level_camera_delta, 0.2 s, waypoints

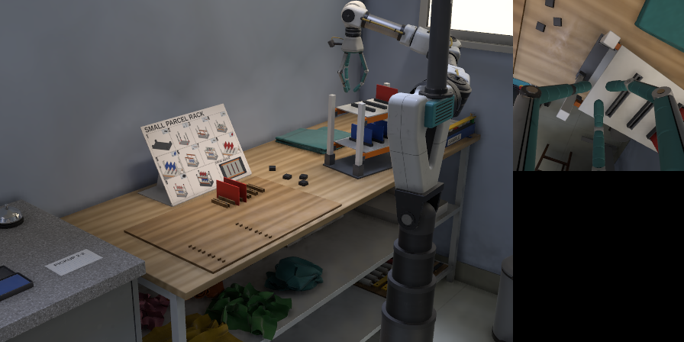R 359 610 2490, -1 100 1, 75 0 66, 24, tips 0 -19 199, 16 10 199, -16 10 199. Base. Camera 945, 0 36 93, 100 0 0

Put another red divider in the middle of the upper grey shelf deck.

R445515461500498501501t500500500i500500500m500500500 B500500500
